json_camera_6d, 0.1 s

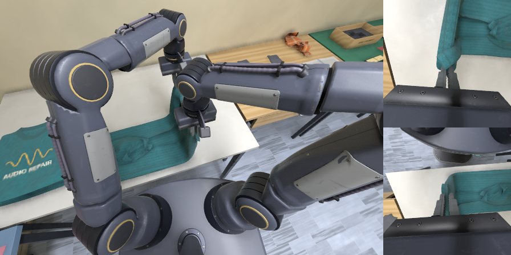R 11 13 516, 1 52 86, -95 27 -16, 8. L -58 -179 630, 0 52 86, -95 26 -16, 4. Base. Camera 689, 0 -52 -86
{"right": {"position": [0.011, 0.013, 0.516], "rotation": [0.310, 0.813, -0.493, -0.951, 0.268, -0.156], "gripper": 0.008}, "left": {"position": [-0.058, -0.179, 0.630], "rotation": [0.307, 0.814, -0.492, -0.952, 0.261, -0.163], "gripper": 0.004}, "base": [0.000, 0.000, 0.000]}

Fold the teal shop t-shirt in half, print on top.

{"right": {"position": [0.011, 0.013, 0.515], "rotation": [0.311, 0.813, -0.492, -0.951, 0.269, -0.156], "gripper": 0.005}, "left": {"position": [-0.058, -0.179, 0.630], "rotation": [0.307, 0.815, -0.492, -0.952, 0.262, -0.161], "gripper": 0.000}, "base": [-0.008, 0.047, 0.000]}
